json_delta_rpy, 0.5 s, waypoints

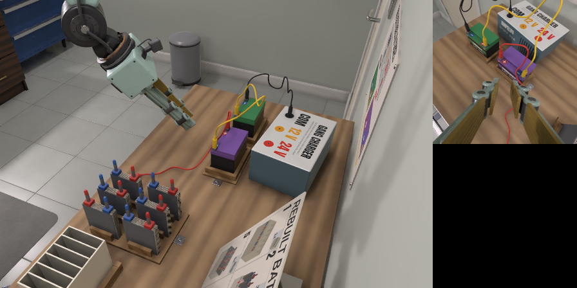R 533 -423 165, 36 -45 -82, -81 -59 -4, 27. Base. Camera -142 -784 715, 71 28 -64, 38 -92 2

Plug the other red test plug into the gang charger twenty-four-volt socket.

{"arm": {"position": {"x": -41.1, "y": 29.6, "z": -23.7}, "rotation": {"roll": 29.0, "pitch": 18.8, "yaw": 3.1}}, "base": {"forward": -0.1, "left": 0.1, "turn_left": 0.0}}
